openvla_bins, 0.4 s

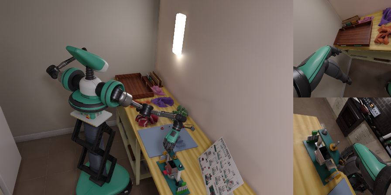R 175 353 1372, -4 85 52, -60 39 -70, 28, tips 15 27 124, 20 67 125, 4 72 125, -13 68 121, -28 68 109. L -500 -287 1971, -4 86 52, -50 43 -75, 96, tips 15 12 123, 21 -106 124, 4 -106 125, -13 -107 122, -28 -104 102. Base. Camera 2044, 4 -85 -52

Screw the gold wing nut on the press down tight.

128 124 126 128 126 127 74 128 128 128 128 128 128 128 126 128 128 128 128 128 129 128 128 128 128 128 128 128 255 128 128 128 128 128 128 128 128 128 128 128 128 128 128 128 128 128 128
